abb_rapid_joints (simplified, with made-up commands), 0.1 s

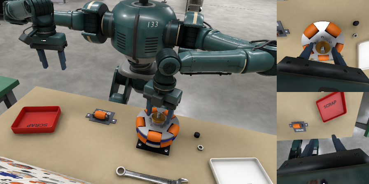R joints 107 68 -82 127 -70 105 -127, 327 -262 1019, 0 -1 -100, 17 -99 0, 58. L joints 100 45 -96 120 -83 88 58, 381 152 926, 0 0 -100, 28 96 0, 62. Torso joints 327. Base. Camera 837 174 1369, -78 -17 -61, -25 97 5
T_ROB_R: MoveAbsJ [107.1,67.8,-81.7,127.5,-69.8,105.1,-126.9], v10, fine, tool0;
T_ROB_R: g_MoveTo 58.5;
T_ROB_L: MoveAbsJ [100.5,45.3,-95.7,119.7,-82.6,87.7,57.7], v10, fine, tool0;
T_ROB_L: g_MoveTo 62.0;
Set_torso [326.7];
Set_base [0.0,0.0,0.0];

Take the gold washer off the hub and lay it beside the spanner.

T_ROB_L: g_MoveTo 35.3;
Set_base [-0.1,0.0,0.0];
